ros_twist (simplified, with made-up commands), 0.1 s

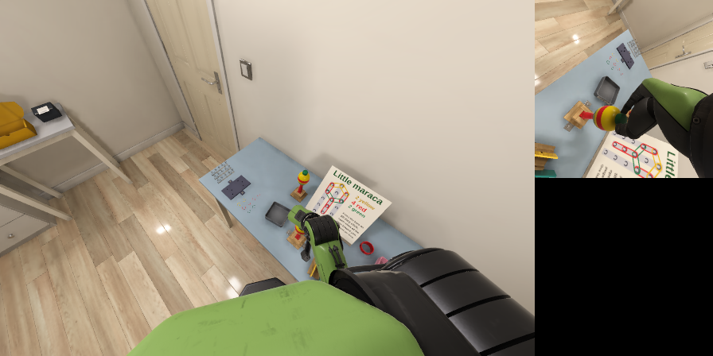R 334 -201 215, 7 -44 -89, 83 53 -19, 9, tips 15 29 124, 16 64 125, 6 43 72, -10 40 64. Base. Head -12 55. Camera 120 -15 863, 56 -12 -82, -21 -98 0

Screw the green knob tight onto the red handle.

twist: {linear: {x: 0.004, y: -0.003, z: 0.003}, angular: {x: 0.83, y: 0.24, z: -2.02}}
gripper: {position: 0.000}
thumb: {thumb_x: 0.000, thumb_y: 0.000, thumb_z: 0.000}
index: {index_x: 0.000, index_y: 0.000, index_z: 0.000}
middle: {middle_x: 0.001, middle_y: 0.004, middle_z: -0.015}
ring: {ring_x: 0.000, ring_y: 0.000, ring_z: -0.012}
cmd_vel: {linear: {x: 0.000, y: 0.000}, angular: {z: 0.00}}
head: {pan: 0.00, tilt: 0.00}
